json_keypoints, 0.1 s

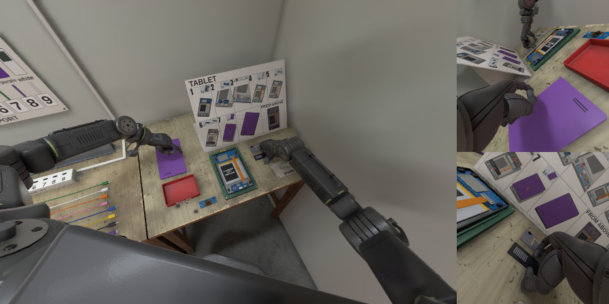R 586 -38 -2, 3 2 -100, 84 54 3, 12, tips 14 22 91, 15 56 92, 5 37 55, -8 34 50, -18 34 45. L 475 351 40, -2 -2 -100, -56 83 0, 0, tips 27 -65 80, 24 -92 102, 4 -34 54, -8 -32 50, -19 -31 46. Base. Head 13 54. Camera 124 18 641, 57 13 -81, 22 -97 0
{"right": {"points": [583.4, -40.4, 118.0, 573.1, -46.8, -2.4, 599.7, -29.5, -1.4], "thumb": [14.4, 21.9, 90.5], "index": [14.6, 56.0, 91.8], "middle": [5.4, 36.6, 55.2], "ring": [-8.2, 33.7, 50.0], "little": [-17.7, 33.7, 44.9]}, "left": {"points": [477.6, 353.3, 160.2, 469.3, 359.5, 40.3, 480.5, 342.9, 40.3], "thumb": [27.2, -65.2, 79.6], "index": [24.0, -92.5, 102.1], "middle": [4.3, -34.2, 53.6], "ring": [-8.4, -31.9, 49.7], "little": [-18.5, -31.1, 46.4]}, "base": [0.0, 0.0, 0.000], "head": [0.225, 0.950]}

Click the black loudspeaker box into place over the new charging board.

{"right": {"points": [583.5, -40.6, 119.8, 578.1, -43.8, -0.5, 594.9, -32.9, 0.2], "thumb": [15.3, 30.9, 87.5], "index": [16.4, 47.0, 87.8], "middle": [5.4, 36.5, 54.3], "ring": [-8.3, 33.7, 49.3], "little": [-17.6, 33.4, 44.2]}, "left": {"points": [478.0, 353.2, 160.1, 469.6, 359.4, 40.2, 480.8, 342.8, 40.2], "thumb": [27.1, -65.2, 79.6], "index": [24.1, -91.7, 101.7], "middle": [4.2, -34.2, 53.5], "ring": [-8.4, -31.5, 49.9], "little": [-18.4, -31.1, 46.3]}, "base": [0.1, 0.0, 0.000]}
